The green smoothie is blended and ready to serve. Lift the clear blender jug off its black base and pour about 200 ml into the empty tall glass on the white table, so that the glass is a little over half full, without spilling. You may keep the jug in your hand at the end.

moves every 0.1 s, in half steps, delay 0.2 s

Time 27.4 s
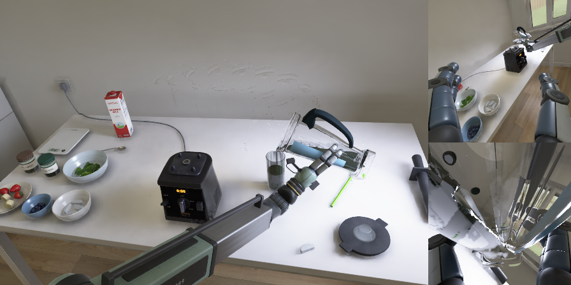C535 R573670465579454541501435424084t500448645i512551646m488547646e511688422 L314632406586507550544537418126t500575645i512426647m488426647e278629357

R493508501507500520500
hold
hold
hold
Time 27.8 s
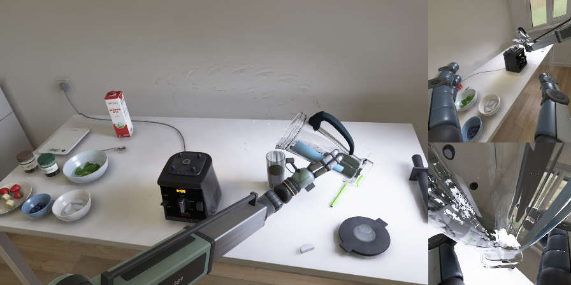C535 R572674465585463539510439421084t500448645i512551646m488547646e507687423 L314632406586507550544537418126t500575645i512426647m488426647e278629357

hold
hold
hold
hold
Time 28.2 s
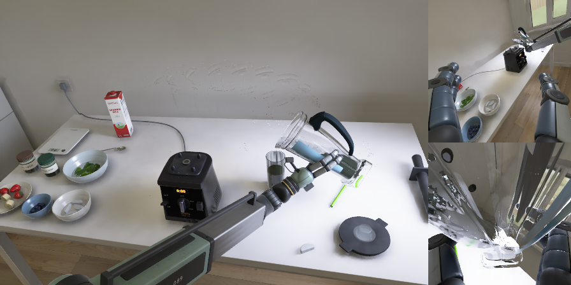C535 R572674465585464538511440421084t500448645i512551646m488547646e506686423 L314632406586507550544537418126t500575645i512426647m488426647e278629357

hold
hold
R500490497503502503500
R502488496506504510500
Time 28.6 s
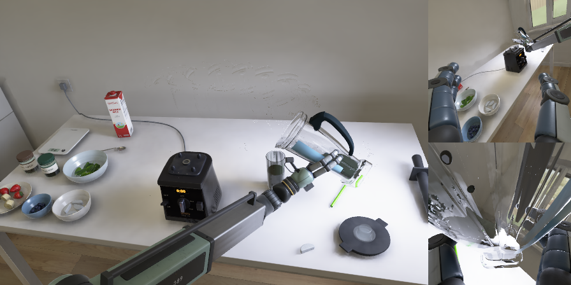C535 R572674465585464538511440421084t500448645i512551646m488547646e506686423 L314632406586507550544537418126t500575645i512426647m488426647e278629357

R502482496510506520500
R503478495515508529500
R503474495519510537500
R503472495522512540500
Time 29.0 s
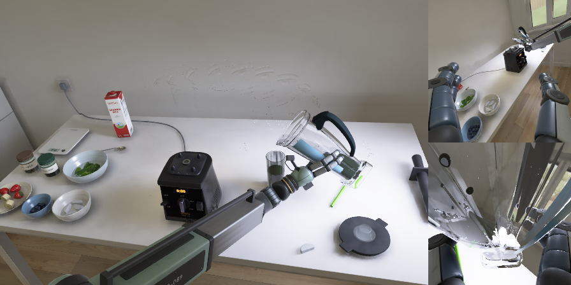C535 R573674465588469535513443418084t500448645i512551646m488547646e505684424 L314632407586507550544537418126t500575645i512426647m488426647e278629357

R500470497521512542500
R500470497523514544500
R499470499524514543500
R497470500524514543500
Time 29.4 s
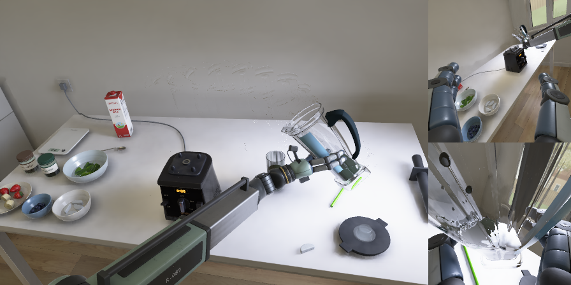C535 R574671464595485527518456412084t500448645i512551646m488547646e502674427 L314632407586507550544537418126t500575645i512426647m488426647e278629357

R496470504526514541500
R496468504526514541500
R496468504526514541500
R496468504526514541500
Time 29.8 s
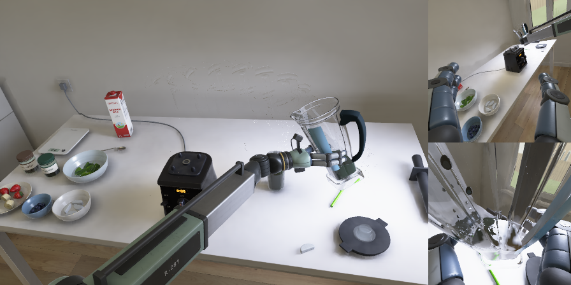C535 R574668464598505519519473406084t500448645i512552646m488547646e501661431 L314632407586507550544537418126t500575645i512426647m488426647e278629357

R496470504526514538500
R496472504523514535500
R496476504519512528500
R494478502513508521500
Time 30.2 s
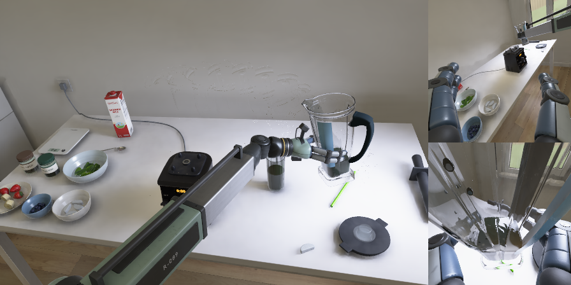C535 R574665464596524513516491402084t500448645i512552646m488547646e501649435 L314632406586507550544537418126t500575645i512426647m488426647e278629357

R496484501508504512500
hold
hold
hold
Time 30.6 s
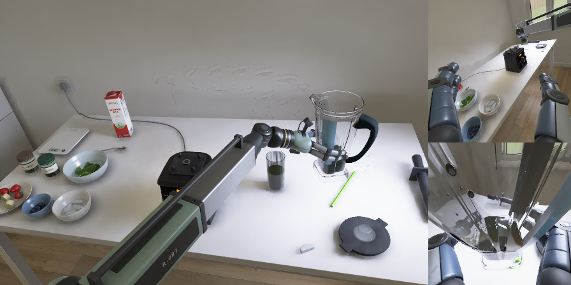C535 R573663465593534511512500401084t500448645i512552646m488548646e503641437 L314632406586507550544537418126t500575645i512426647m488426647e278629357

hold
hold
hold
hold
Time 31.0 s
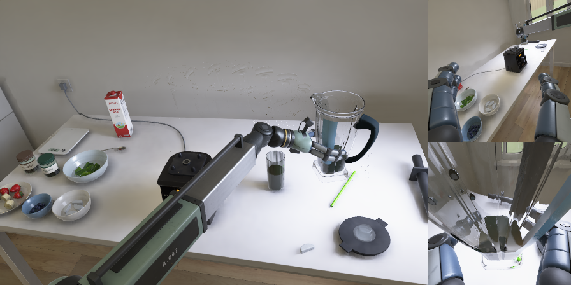C535 R573663465593535511512500401084t500448645i512552646m488548646e503640437 L314632407586507550544537418126t500575645i512426647m488426647e278629357

hold
hold
hold
hold
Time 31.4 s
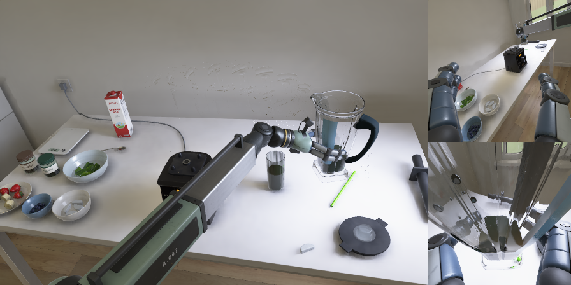C535 R573663465593535511512500401084t500448645i512552646m488548646e503640437 L314632407586507550544537418126t500575645i512426647m488426647e278629357

hold
hold
hold
hold
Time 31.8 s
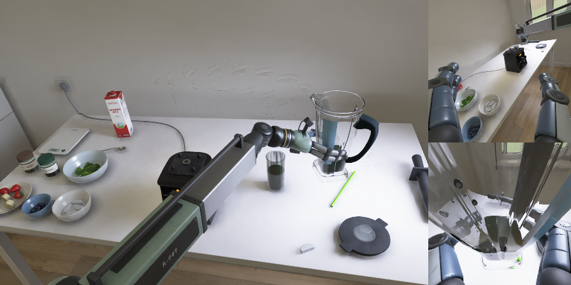C535 R573663465593535511512500401084t500448645i512552646m488548646e503640437 L314632407586507550544537418126t500575645i512426647m488426647e278629357

hold
hold
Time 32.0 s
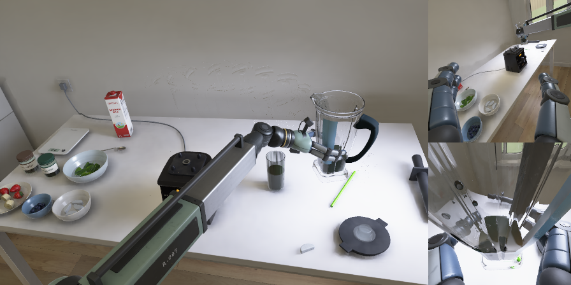C535 R573663465593535511512500401084t500448645i512552646m488548646e503640437 L314632407586507550544537418126t500575645i512426647m488426647e278629357

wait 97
Rt500528498i500481499m500480498
hold
hold
hold
hold
hold
hold
hold
hold
hold
hold
hold
hold
hold
hold
hold
hold
hold
hold
hold
hold
hold
hold
hold
hold
hold
hold
hold
hold
hold
hold
hold
hold
hold
hold
hold
hold
hold
hold
hold
done
